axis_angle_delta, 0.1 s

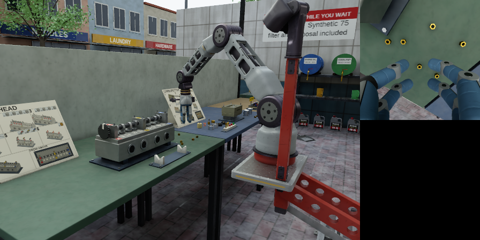R 857 -237 126, -4 -2 -100, 65 -76 -1, 29, tips 18 -24 146, 18 21 147, -18 20 147, -18 -20 147. Base. Camera 57 1088 441, 53 -83 -20, -84 -54 2

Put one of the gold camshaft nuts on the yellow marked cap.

position: -1.4 2.5 -2.0; rotation: -0.03 0.05 -1.00 9.0; gripper: 2.4; thumb: 0.0 0.3 0.0; index: 0.0 -0.2 0.0; middle: 0.0 0.0 0.0; ring: 0.0 0.0 0.0
base: 0.0 0.0 0.0
